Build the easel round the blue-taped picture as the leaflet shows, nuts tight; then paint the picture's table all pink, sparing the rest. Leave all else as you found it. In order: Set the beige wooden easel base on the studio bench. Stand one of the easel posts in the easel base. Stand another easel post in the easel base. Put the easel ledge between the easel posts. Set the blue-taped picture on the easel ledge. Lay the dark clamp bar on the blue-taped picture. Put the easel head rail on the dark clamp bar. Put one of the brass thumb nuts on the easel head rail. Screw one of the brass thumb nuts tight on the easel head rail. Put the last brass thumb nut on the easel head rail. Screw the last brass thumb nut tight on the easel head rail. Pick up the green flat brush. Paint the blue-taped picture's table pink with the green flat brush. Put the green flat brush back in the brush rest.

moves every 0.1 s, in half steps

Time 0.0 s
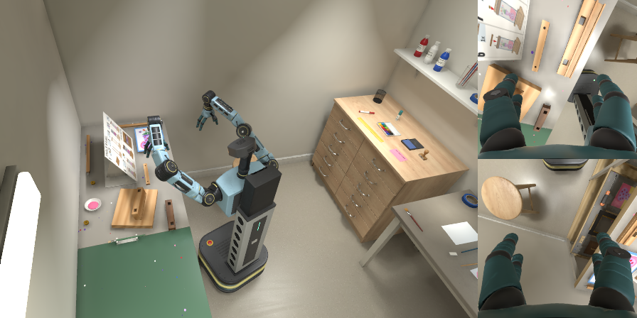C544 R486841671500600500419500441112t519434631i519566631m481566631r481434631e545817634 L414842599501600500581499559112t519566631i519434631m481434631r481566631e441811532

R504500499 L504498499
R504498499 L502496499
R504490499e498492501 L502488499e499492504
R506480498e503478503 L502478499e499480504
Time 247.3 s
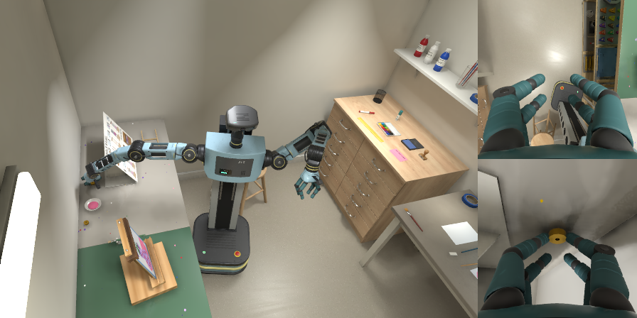C544 R317890573466586539423499436022t518482632i519520632m481517631r481483632e400803555 L612785488500595469404491474036t519526631i519474631m481474631r481526631e638756573

Rt500519491i500471486m500474487r500527486
Rt500527484i500459473m500463475r500538474
Rt500526485m500471479r500529479
Rt500527486i500457471m500473481r500527481
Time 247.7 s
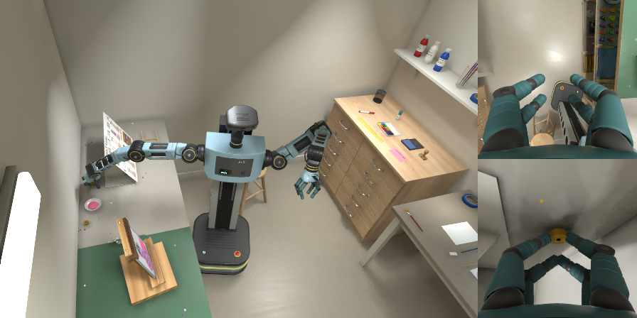C544 R317890573466586539423499436018t518485629i519519631m481505626r481496626e400803555 L612785488500595469404491474036t519526631i519474631m481474631r481526631e638756573

Rt500526487
Ri500457472
hold
hold
R503468501
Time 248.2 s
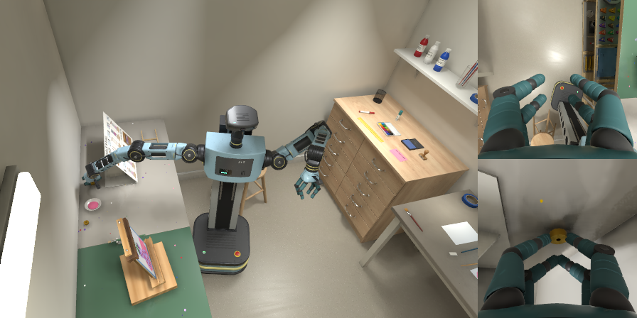C544 R317890573466586539423499436018t518485629i519519631m481506626r481496626e400803555 L612785488500595469404491474036t519526631i519474631m481474631r481526631e638756573

R503440501
R503418501i500457471
R503418501
R502440499
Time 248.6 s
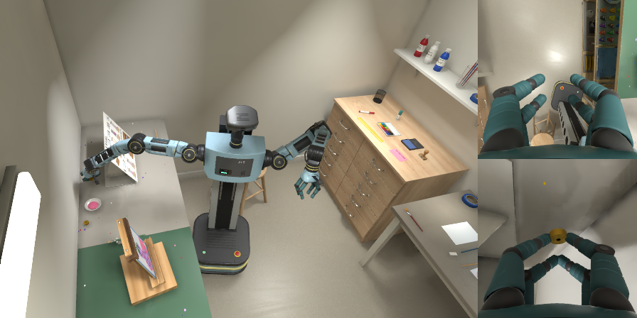C544 R317879573466586539423499436018t518485629i519519631m481506627r481496626e401792561 L612785488500595469404491474036t519526631i519474631m481474631r481526631e638756573

hold
hold
hold
hold
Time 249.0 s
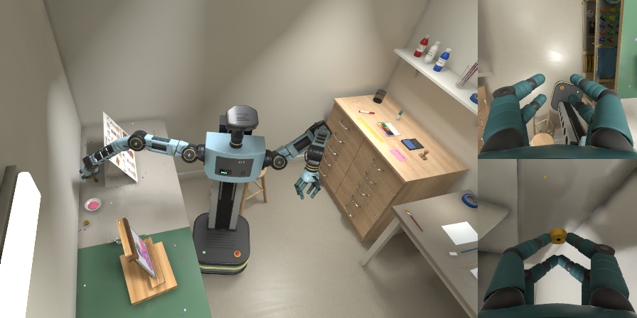C544 R317875573466586539423499436018t518485629i519519631m481506627r481496626e401790562 L612785488500595469404491474036t519526631i519474631m481474631r481526631e638756573

hold
R503490501e499492498 L504494501e500492500
R503480501e499480498 L503482501e500482500
R503466501e499466498 L503468501e500466500
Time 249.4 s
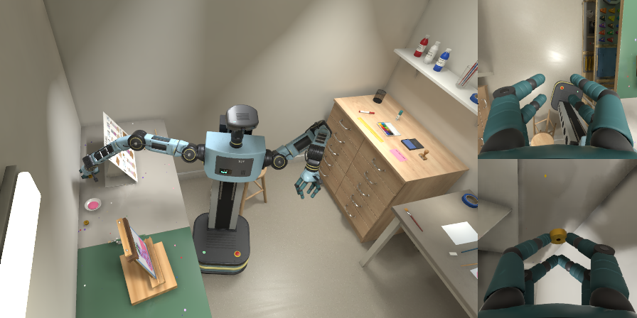C544 R317874573466586539423499436018t518485629i519519631m481506627r481496626e401789562 L612784488500595469404491474036t519526631i519474631m481474631r481526631e638755573

R503454501e500454500 L503456501e500454500
R503440501e501444502 L503444501e497446499
R503432501t500525488i500457470e501440504 L503436501e497444497
R503436501e501442504 L503440501e497446499
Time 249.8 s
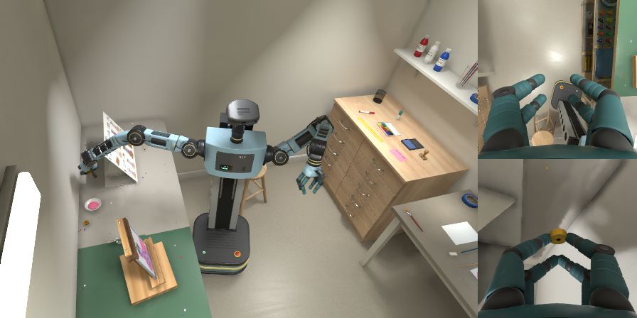C544 R317865573466586539423499436018t518484630i519519631m481506627r481496626e401779562 L612775488500595469404492474036t519526631i519474631m481474631r481526631e638746573

R503442501e501446502 L504444499e499448498
R502448499e500450500 L504450501e500450500
R502448499e500450500 L503450501e500450500
R502450499e499452498 L503454501e500450500
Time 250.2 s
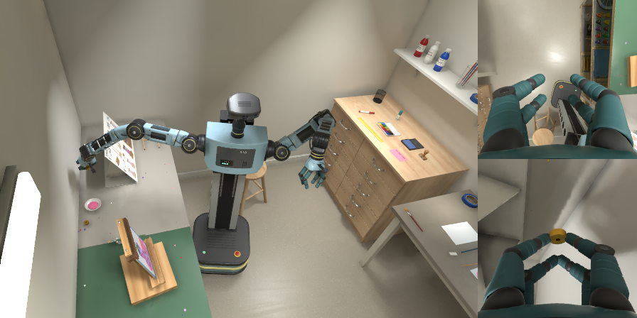C544 R317855573466586539423499436018t518484630i519518631m481506627r481496626e401770563 L612765488500595469404491474036t519526631i519474631m481474631r481526631e638737573

R503450501e499452498 L503454501e500450500
R503450501e499452498 L503454501e500450500
R503448501e500450500 L503450501e500450500
R503446501e500450500 L503448501e500450500
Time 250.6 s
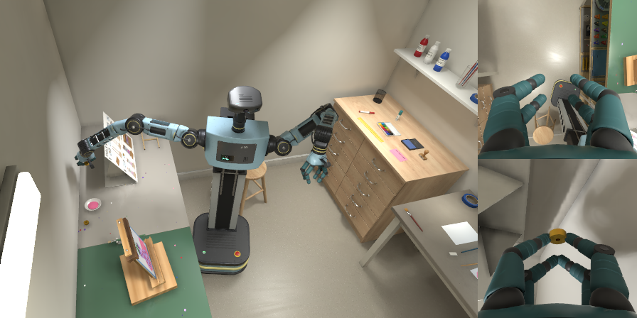C544 R317846573466586539423499436018t518484630i519518631m481506627r481496626e401761562 L612756488500595469404492474036t519526631i519474631m481474631r481526631e638728573

R503448501e500452500 L504450501e500450500
R503450501e500452500 L504452501e500450500
R502452499e499454498 L504454501e502452499
R502458499e499458496 L503462501e503454501
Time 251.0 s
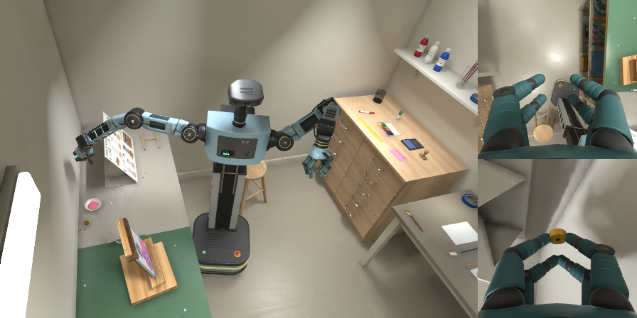C544 R317837573466586539423499436018t518484630i519518631m481506627r481496626e401752562 L612747488500595469404491474036t519526631i519474631m481474631r481526631e638719573

R502470499e499470496 L503474501e503466501
R503484501
hold
hold
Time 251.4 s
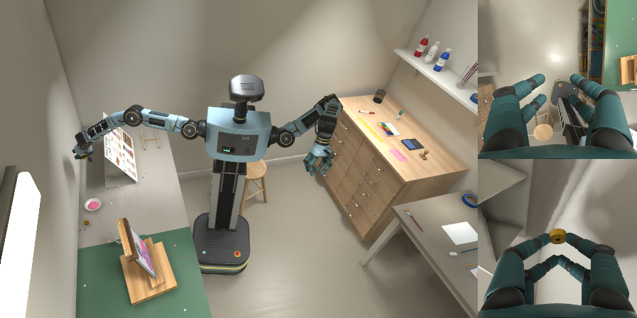C544 R317834573466586539423499436018t518484630i519518631m481506627r481496626e401748562 L612744488500595469404491474036t519526631i519474631m481474631r481526631e638715574

hold
B503502501
B511507503
B521513506
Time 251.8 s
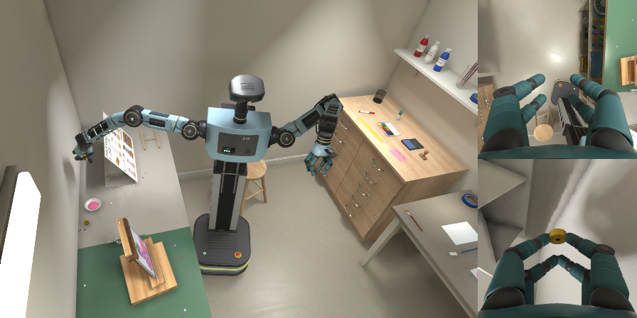C544 R318834570466586539424499435018t518484630i519518631m481506627r481496626e402748560 L613743488500595469404492473036t519526631i519474631m481474631r481526631e639715572

B531520508
L511506484 B539525511
B546530513
B551533514
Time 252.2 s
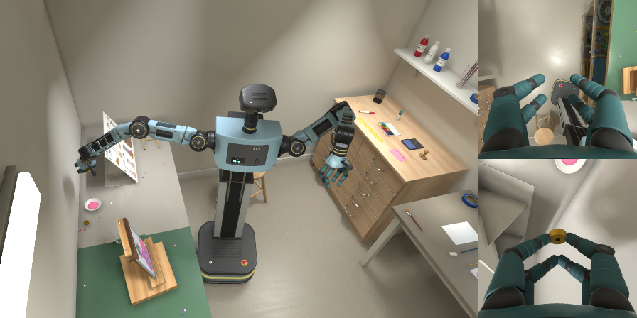C544 R331834544465586538426499433018t518484630i519518631m481506627r481496626e413748540 L629744471501595469405491470036t519526631i519474631m481474631r481526631e650715559

B554535515
B555535516
B555535516
B552534514
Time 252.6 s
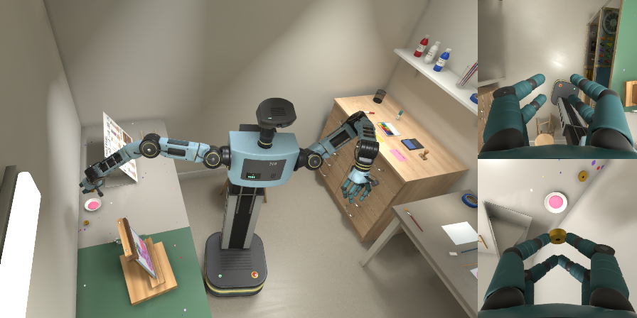C544 R347834512463586536429499429018t518484630i519518631m481506627r481496626e430748511 L649744453503595469406491466036t519526631i519474631m481474631r481526631e665715542

B548531513
Ri500457469 B541527512
B534521510
B525516507
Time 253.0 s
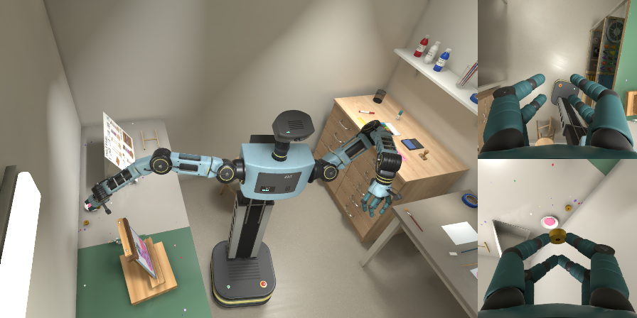C544 R361833489462585535431499427018t518484630i519518631m481506627r481496626e444748490 L665744439503595470408491463036t519526631i519474631m481474631r481526631e678715529

B515509504
hold
hold
hold
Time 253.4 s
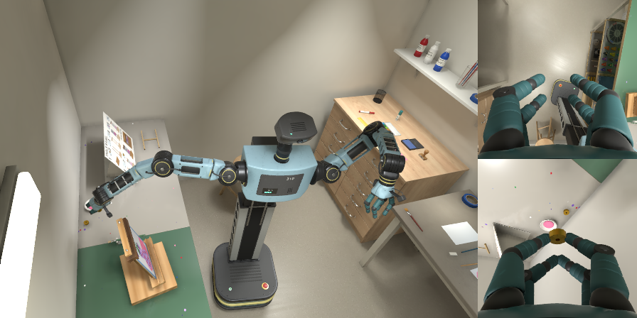C544 R362834486462586535432499427018t518484630i519518631m481506627r481496626e447748485 L666744439504595469408491462036t519526631i519474631m481474631r481526631e681715527

hold
hold
hold
hold
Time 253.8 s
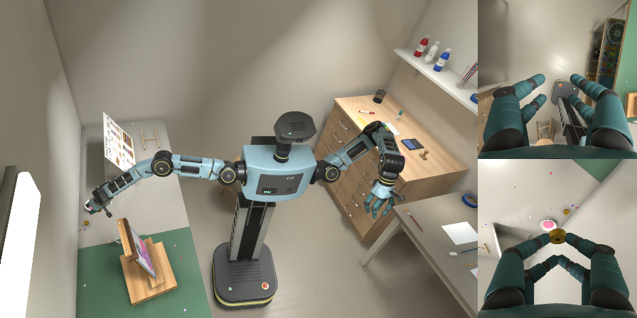C544 R362834486462586535432499427018t518484630i519518631m481506627r481496626e447748486 L666744438504595470408491462036t519526631i519474631m481474631r481526631e681715526

hold
hold
R506480487499486492500
R513458470501472483500
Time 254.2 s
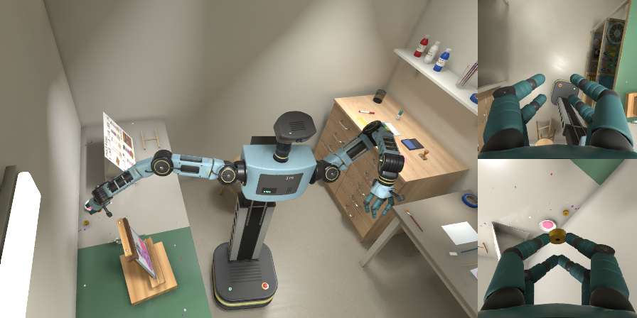C544 R363832485463587533435501424018t518484630i519518631m481506627r481496626e447748486 L665744438504595469408492462036t519526631i519474631m481474631r481526631e681715526

R522434457500456473500
R531422452498444467500
R536418455495436466500
R536420457493432466500
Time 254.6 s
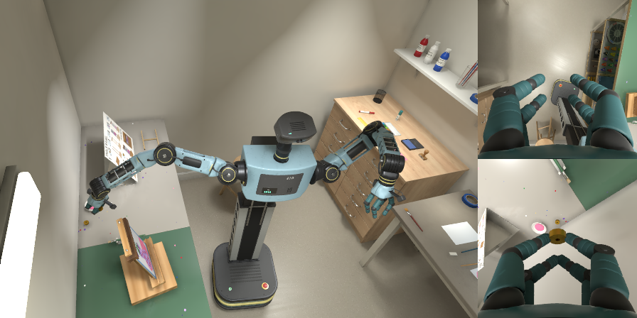C544 R368819476470593521465510407018t518484630i519518631m481506627r481496626e449740492 L666744438504595469408491462036t519526631i519474631m481474631r481526631e681715526

R539424460492430469500
R542428461491430471500 L503500501
R543430463489430474500
R545432462488430477500
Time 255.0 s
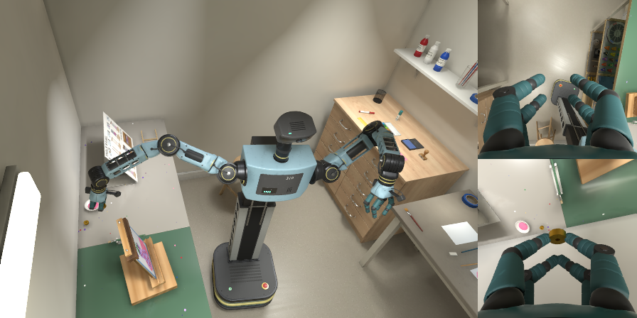C544 R375807469481598505509507401018t518483630i519517631m481506627r481496626e451735499 L666744438504595469408492462036t519526631i519474631m481474631r481526631e681715526

R546434462485428480500
R548438459484428482500
R548442459480428485500
R548446459479428486500e506500519
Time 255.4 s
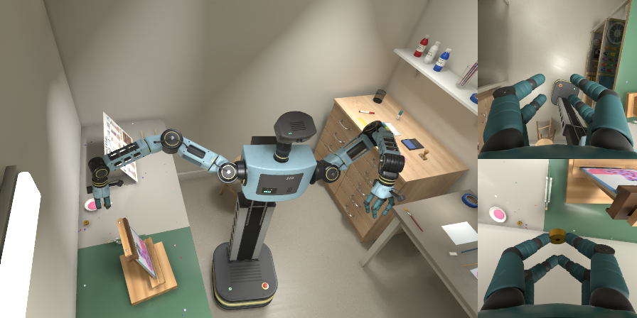C544 R383796461492599490551495414018t518483630i519517631m481506627r481496626e453734505 L666744438504595469408491462036t519526631i519474631m481474631r481526631e681715526

R549450457477426488500
R550452454476428491500
R552458447473428496500
R555464442470430499500
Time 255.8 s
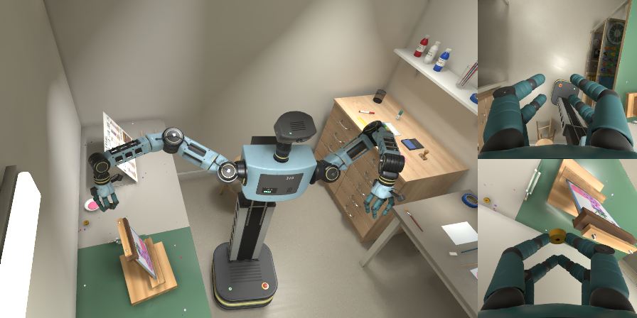C544 R392788452505597474582482446018t518483630i519517631m481506627r481496626e454735508 L666744438504595469408491462036t519526631i519474631m481474631r481526631e681715526

R557474435469430502500
R555482430467434502500
R547492432472444503500
R536500442478460503500
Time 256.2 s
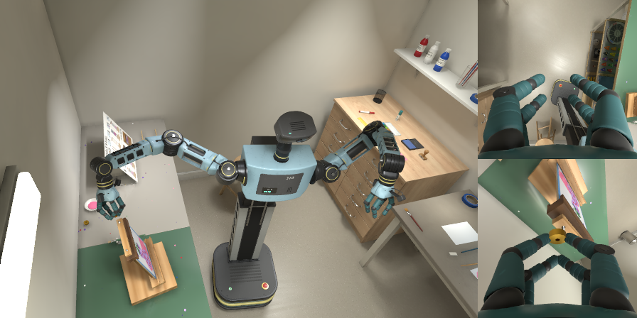C544 R401786440515591461596477485018t518483630i519517631m481506627r481496626e453740509 L666744438504595469408491462036t519526631i519474631m481474631r481526631e681715526

R522502465488478502500
hold
hold
R503498501
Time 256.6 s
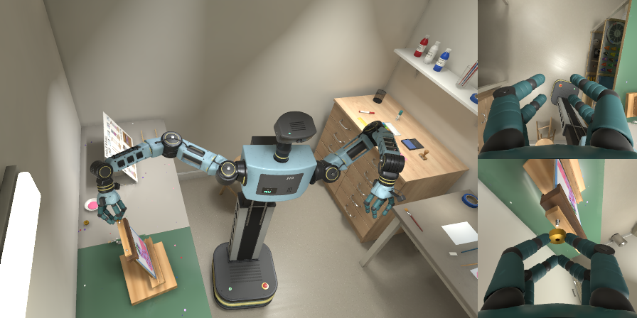C544 R403786437518589459597477492018t518483630i519517631m481506627r481496626e452742508 L666744438504595469408491462036t519526631i519474631m481474631r481526631e681715526

hold
R502500499
R504512499501500496500
R506520498502500493500
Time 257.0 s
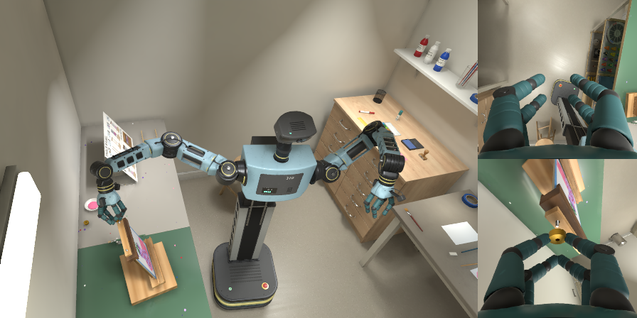C544 R403787437519589459597476492018t518483630i519517631m481506627r481496626e452742508 L666744438504595469408491462036t519526631i519474631m481474631r481526631e681715526

R506518500
R504508501501500497500
hold
hold
hold
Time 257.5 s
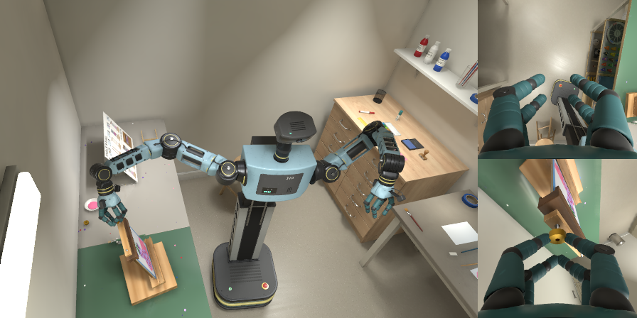C544 R404789436521589460596474491018t518483630i519517631m481506627r481496626e451743507 L666744438504595469408491462036t519526631i519474631m481474631r481526631e681715526

hold
R503500501
R503502501
R504504501
R504504501
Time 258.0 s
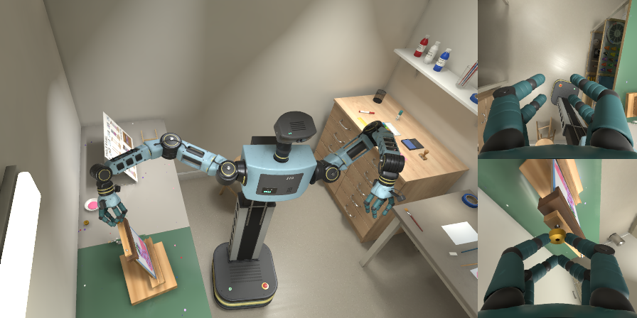C544 R404790436521589460596474491018t518483630i519517631m481506627r481496626e451743507 L666744438504595469408491462036t519526631i519474631m481474631r481526631e681715526

R505504503
R503506503
R503506503
R504506501
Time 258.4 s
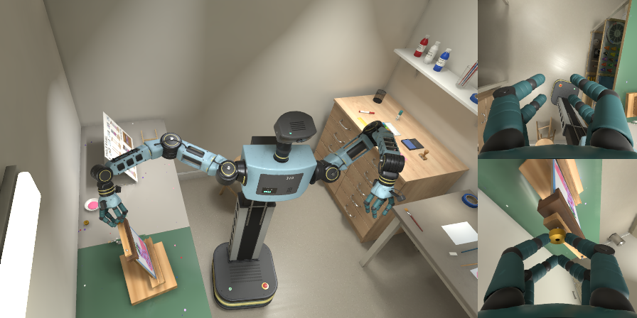C544 R404791437521589460596474491018t518483630i519517631m481506627r481496626e451744508 L666744438504595469408491462036t519526631i519474631m481474631r481526631e681715526

R504504501
hold
R502498499
hold
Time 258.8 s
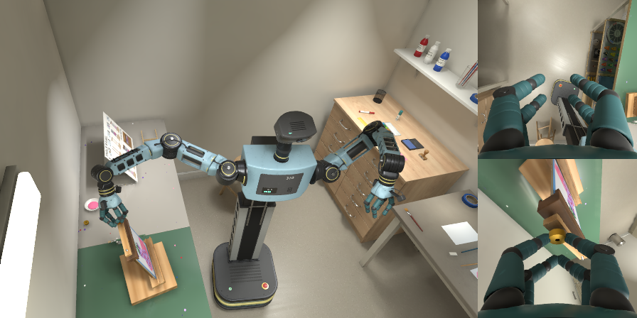C544 R404791437520589460596474491018t518483630i519517630m481506627r481496626e451744508 L666744438504595469408491462036t519526631i519474631m481474631r481526631e681715526

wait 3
Rt501526488i499458469
Rt500520492i499465479m500479487r500521487
Rt500507498i500487495m500492496r500507496
Rt500499500i500501500m500501500r500499500
Rt500497500i500503500m500503500r500497500
Rt500496500i500505500m500505500r500496500
Rt500492500i500508500m500512502r500486502
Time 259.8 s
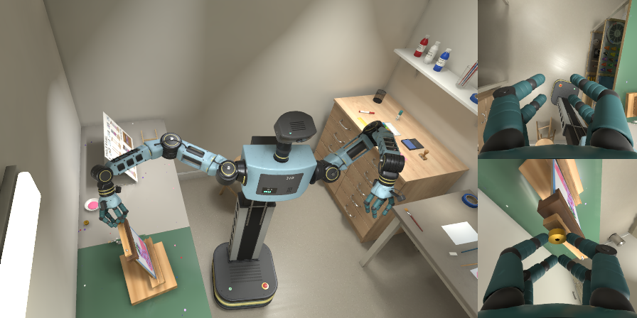C544 R404791437521589460596474491025t518480631i519521631m481509627r481493627e451744508 L666744438504595469408491462036t519526631i519474631m481474631r481526631e681715526

Rm500514503r500485503
Rt500497500i500503500m500512503r500486503
Rm500508502r500491502
Rm500505501
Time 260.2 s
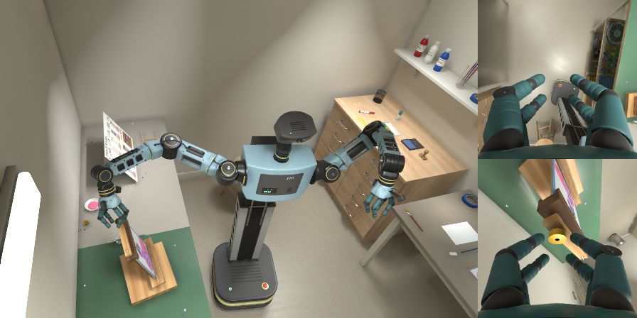C544 R404791437521589460596474491036t518474631i519526631m481522630r481478630e451744508 L666744438504595469408491462036t519526631i519474631m481474631r481526631e681715526

Rm500503501r500497501
Rr500498501
R503498501503498501500
R504500499515496501500
R505500496530492503500
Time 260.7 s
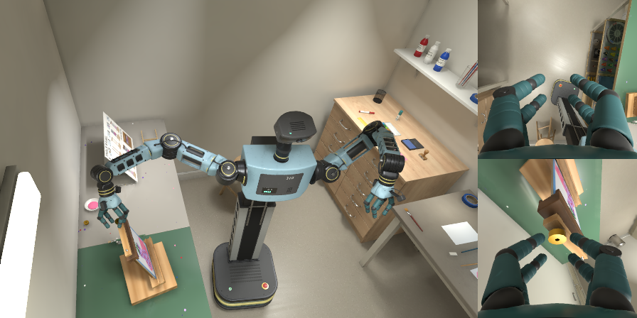C544 R404791437521590463596474492035t518474631i519526631m481525631r481475631e451743507 L666744439504595469408491462036t519526631i519474631m481474631r481526631e681715526

R504502494540490502500
R503504491546488500500
R503506491548488499500
R506508492544482498500
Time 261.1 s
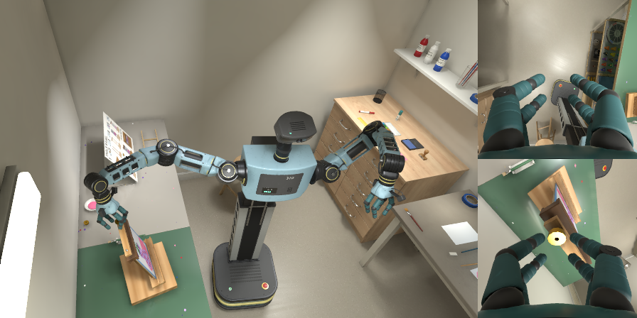C544 R404792436522597489597477492035t518474631i519526631m481525631r481475631e449742494 L666744438504595469408491462036t519526631i519474631m481474631r481526631e681715526

R510506497522456497500
R515502501499428492500
R517498507482408489500
R518496509478406490500
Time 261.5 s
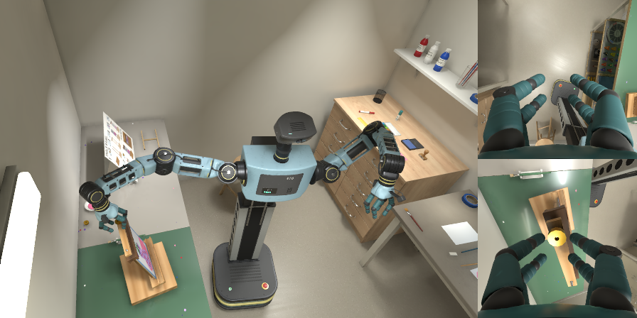C544 R406793436527596504593473526035t518474631i519526631m481525631r481475631e448745486 L666744438504595469408491462036t519526631i519474631m481474631r481526631e681715526

R513496506483434493500
R508496504492466496500
hold
hold
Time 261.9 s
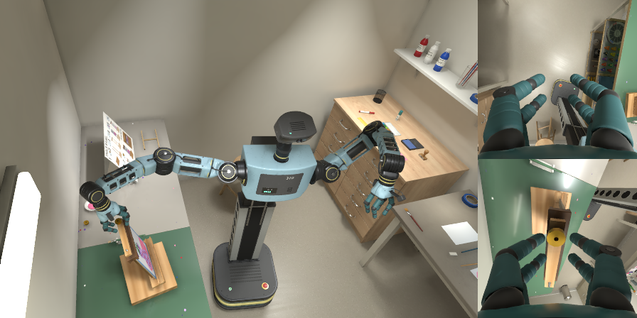C544 R408792436529596505580473554035t518474631i519526631m481525631r481475631e448746486 L666744438504595469408491462036t519526631i519474631m481474631r481526631e681715526

hold
R501498504498500501500t500505500i500495500m500494500r500506500
R499498504t500502500i500498500m500498500r500502500
Rt500505499i500492498m500492498r500508498
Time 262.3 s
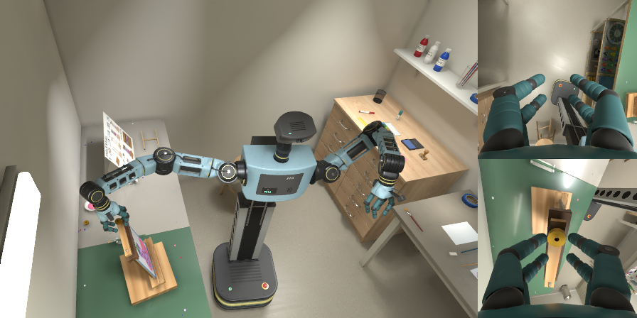C544 R407792437529596504580474555030t518477631i519523631m481522631r481478631e448746486 L666744438504595469408491462036t519526631i519474631m481474631r481526631e681715526

Rt500504500i500496500m500495500r500505500
hold
R502498499501504502500t500503501i500498501m500497501r500503501
R500500500505520503500t500498500i500500501m500497500r500504500
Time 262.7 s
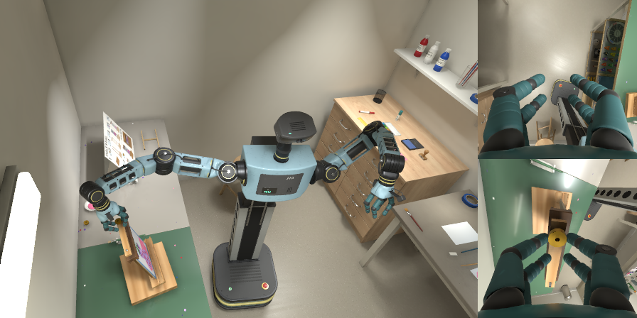C544 R407792436528596504581474553023t518481631i519520631m481517631r481483631e448746486 L666744438504595469408491462036t519526631i519474631m481474631r481526631e681715526

R497500499510540505500t500504498i500494498m500495498r500505498
R493502498515568508500t500508497i500487496m500489496r500511496
R489502497520590510500t500512496i500483493m500485493r500515493
R487502500525604513500r500512495
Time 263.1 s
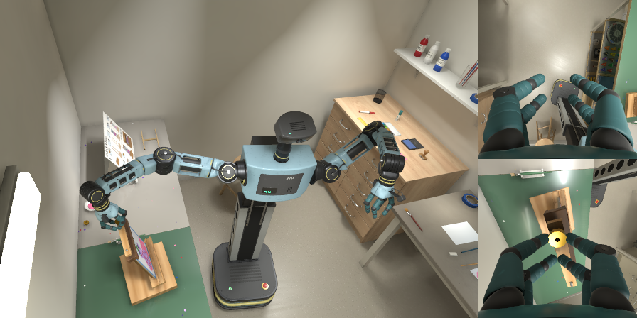C544 R405793436525597503596475512021t518482630i519519631m481507627r481494627e448745486 L666744438504595469408491462036t519526631i519474631m481474631r481526631e681715526

R486502502527608512500t500512496i500482493m500491496r500508496
R487502504527608512500m500494498r500506498
R486500509525608513500
R489500510525608513500
